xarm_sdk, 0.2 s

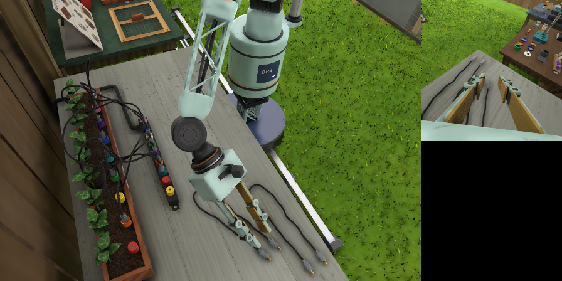R 912 -518 119, 66 31 -69, 47 -88 6, 42. Camera 1154 -759 930, -57 24 -79, 40 92 0
arm.set_servo_cartesian([911.6, -517.6, 118.6, 175.0, -46.3, 31.9])
arm.set_gripper_position(202)

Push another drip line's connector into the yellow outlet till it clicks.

arm.set_servo_cartesian([918.2, -514.4, 90.0, 179.3, -49.6, 26.8])
